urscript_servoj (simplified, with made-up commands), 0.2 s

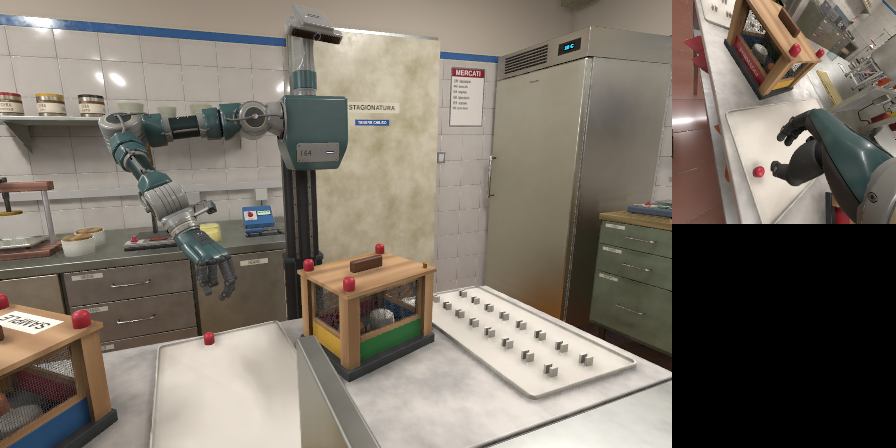R joints 6 86 -39 112 93 -27 -32, 400 -307 122, 1 0 -100, 71 71 0, 32, tips 15 23 124, 24 70 126, 6 70 125, -10 40 66, -22 39 60. Torso joints 890. Base. Camera 1166 -285 406, -93 31 -19, 32 95 -2
servoj([0.1131, 1.4960, -0.6858, 1.9584, 1.6169, -0.4780, -0.5601])
rq_move(170)
set_thumb([0.015, 0.023, 0.124])
set_index([0.024, 0.070, 0.126])
set_middle([0.006, 0.070, 0.125])
set_ring([-0.010, 0.040, 0.066])
set_little([-0.022, 0.039, 0.060])
set_torso([0.890])
set_base([0.000, 0.000, 0.0000])

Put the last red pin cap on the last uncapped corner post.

servoj([0.0743, 1.4334, -0.7052, 1.8334, 1.7313, -0.4491, -0.7659])
set_middle([0.006, 0.071, 0.125])
set_base([0.000, 0.000, -0.0002])
